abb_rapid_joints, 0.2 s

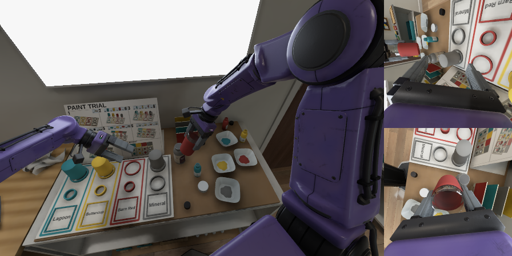R joints 157 8 -7 114 44 -53 70, 474 -228 215, 8 42 -91, 99 2 10, 63. L joints 104 18 52 60 16 -87 9, 562 34 186, -34 -65 -68, 36 57 -73, 92. Torso joints 766. Base. Camera 123 -38 685, 63 -34 -70, -47 -88 0
T_ROB_R: MoveAbsJ [156.5,7.9,-7.2,113.7,44.0,-52.9,70.0], vmax, fine, tool0;
T_ROB_R: g_MoveTo 63.3;
T_ROB_L: MoveAbsJ [104.2,18.1,51.5,60.2,15.7,-87.0,9.2], vmax, fine, tool0;
T_ROB_L: g_MoveTo 92.1;
Set_torso [765.7];
Set_base [0.0,0.0,0.0];

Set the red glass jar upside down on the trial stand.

T_ROB_R: MoveAbsJ [157.1,17.9,-6.7,116.3,48.0,-50.9,65.0], vmax, fine, tool0;
T_ROB_R: g_MoveTo 53.3;
T_ROB_L: MoveAbsJ [99.5,20.4,57.6,62.2,21.0,-87.1,8.7], vmax, fine, tool0;
